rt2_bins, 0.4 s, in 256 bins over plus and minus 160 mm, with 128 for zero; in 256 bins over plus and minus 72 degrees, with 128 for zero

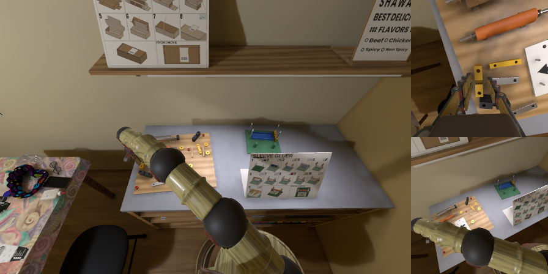R 430 713 52, 0 0 -100, 6 -100 0, 38. Base. Camera 50 219 931, 60 13 -79, 22 -98 1

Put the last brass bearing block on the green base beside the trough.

0 128 128 128 128 128 128 255 128 128 128
